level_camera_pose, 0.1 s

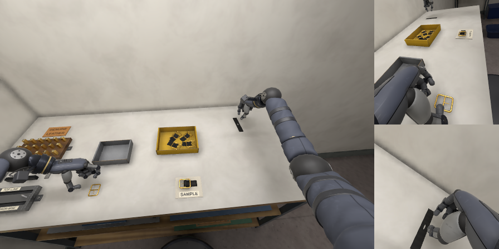R 297 544 596, -11 99 -3, -13 1 99, 12, tips 15 27 124, 16 66 125, 6 44 74, -10 40 66, -22 39 60. L -382 565 227, 28 90 -32, -75 0 -66, 28, tips 17 -17 107, 16 -76 107, 6 -44 74, -10 -40 66, -22 -39 60. Base. Head 0 46. Camera 617, 0 72 69, 100 0 0
R574636399489599497487501599012t500500500i500500500m500500500r500500500l500500500 L404641307528590468425500434028t500500500i500500500m500500500r500500500l500500500 B500500500 E500500

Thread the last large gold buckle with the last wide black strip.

R574636399489599497487501599013t500500499i499501500m499500500l500500499 L405641307520590462411500454028l500500499
